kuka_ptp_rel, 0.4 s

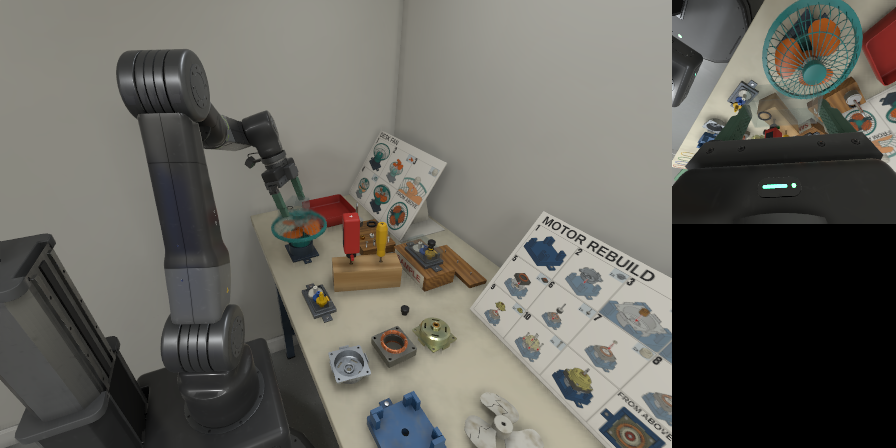R joints -69 22 88 -17 77 115, 326 352 209, 23 -20 -95, 65 76 0, 96. Torso joints 426. Base. Camera 146 -472 649, 30 80 -52, 93 -37 -2

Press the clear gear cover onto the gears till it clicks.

PTP_REL {A1 4.48, A2 -10.30, A3 17.11, A4 -2.79, A5 -13.59, A6 -20.07}
GRIP(86.2)
